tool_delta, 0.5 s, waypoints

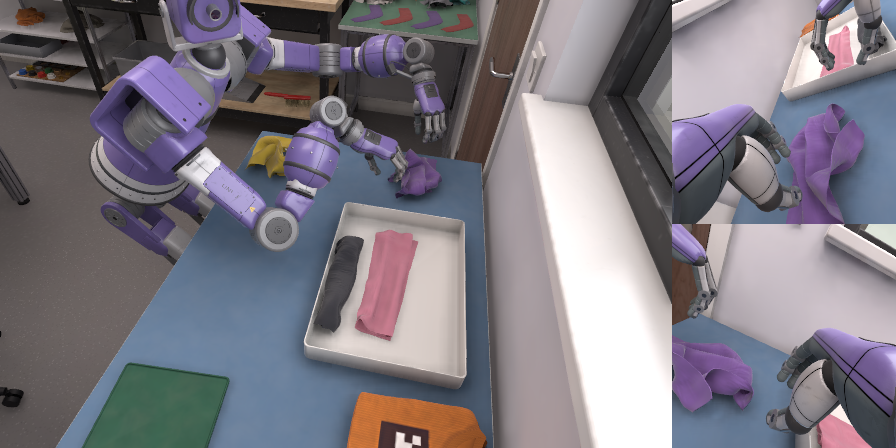R 151 650 876, 28 96 10, 93 -24 -29, 36, tips 15 21 124, 21 72 125, 4 72 125, -12 73 122. L 268 651 1052, 3 100 -8, -33 8 94, 38, tips 15 -20 124, 21 -73 125, 4 -73 125, -13 -74 122. Base. Camera 762, 2 69 72, 100 -3 0

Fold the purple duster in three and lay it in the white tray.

R540501513502499503501t500500500i500500500m500500500r500499500 L476505509493502533500t500501500i500500500m500500500r500500500
